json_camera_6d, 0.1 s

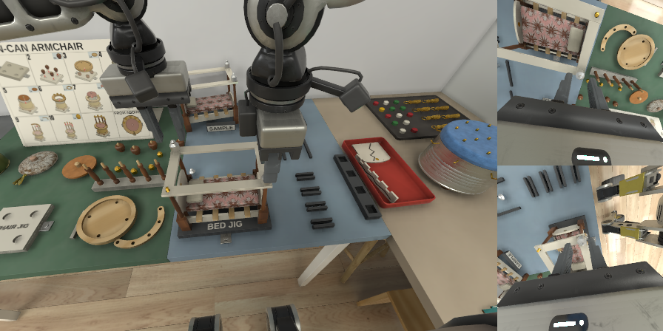R 32 1 324, 0 66 75, 7 75 -66, 30. L -149 -60 375, 0 66 75, -99 10 -9, 30. Base. Head -6 49. Camera 444, 0 -66 -75
{"right": {"position": [0.032, 0.001, 0.324], "rotation": [0.998, -0.051, 0.046, 0.069, 0.749, -0.658], "gripper": 0.030}, "left": {"position": [-0.149, -0.060, 0.375], "rotation": [0.132, 0.746, -0.653, -0.991, 0.100, -0.085], "gripper": 0.030}, "base": [0.000, 0.000, 0.000], "head": [-0.112, 0.851]}

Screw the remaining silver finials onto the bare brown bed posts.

{"right": {"position": [0.043, -0.021, 0.330], "rotation": [0.980, -0.148, 0.132, 0.198, 0.736, -0.647], "gripper": 0.030}, "left": {"position": [-0.149, -0.071, 0.368], "rotation": [0.279, 0.722, -0.633, -0.960, 0.210, -0.184], "gripper": 0.030}, "base": [0.000, 0.000, 0.000], "head": [-0.112, 0.850]}
